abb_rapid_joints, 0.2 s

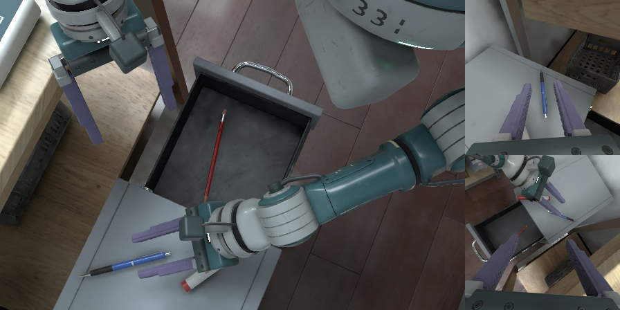R joints -34 90 37 143 -95 67 1, 280 -218 357, 35 27 -90, 78 -62 12, 80. L joints 28 -12 -42 60 -153 35 -21, 421 -164 194, 49 -66 -57, -81 -59 0, 37. Torso joints 447. Camera 388 -40 965, -18 -9 -98, -40 91 -1
T_ROB_R: MoveAbsJ [-33.9,89.6,37.5,142.9,-94.9,67.2,1.0], vmax, fine, tool0;
T_ROB_R: g_MoveTo 80.0;
T_ROB_L: MoveAbsJ [27.5,-12.0,-41.9,60.1,-153.4,35.0,-20.9], vmax, fine, tool0;
T_ROB_L: g_MoveTo 37.2;
Set_torso [446.7];

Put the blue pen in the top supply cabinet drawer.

T_ROB_R: MoveAbsJ [-33.9,89.6,37.4,142.9,-94.9,67.1,0.9], vmax, fine, tool0;
T_ROB_L: MoveAbsJ [27.1,-12.6,-42.1,60.0,-156.9,34.5,-17.2], vmax, fine, tool0;
